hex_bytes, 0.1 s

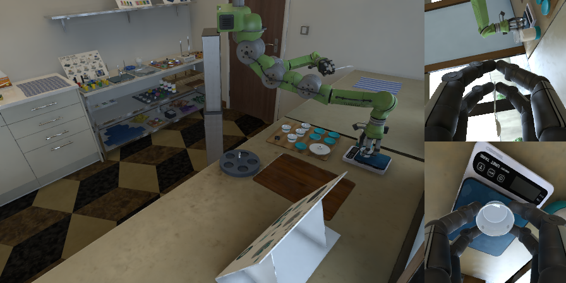R 703 703 967, 0 100 0, 24 0 97, 34, tips 19 -25 146, 18 25 146, -18 25 146, -18 -25 146. L 713 488 1536, 6 5 -100, 21 98 6, 0, tips 18 7 146, 18 -6 146, -18 -7 146, -18 7 146. Base. Camera 759, -2 54 84, 100 5 0

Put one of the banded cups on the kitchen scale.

800800800800800800B398017E08038008138038008208038007E7803800800800800800800FFF800800800800800800800800800800800800800800800
